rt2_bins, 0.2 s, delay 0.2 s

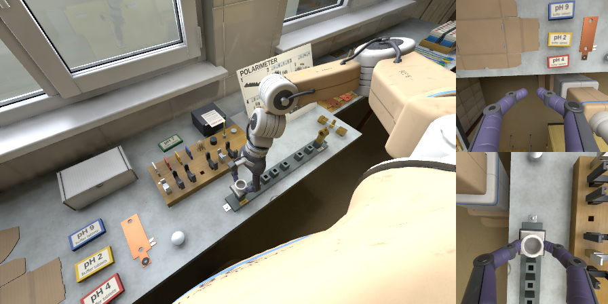R 303 -256 107, 0 26 -97, 100 0 0, 31, tips 0 -23 145, 0 24 146. L 274 329 248, -2 0 -100, 0 -100 0, 14, tips 0 16 146, 0 -15 147. Base. Head -35 51. Camera 78 -44 652, 51 -36 -78, -58 -82 0

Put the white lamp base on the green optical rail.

0 127 127 126 128 128 128 223 128 128 128 128 128 128 128 128 128 128 128 128 226 128 128 128 128 128 128 128 128 128 128 128
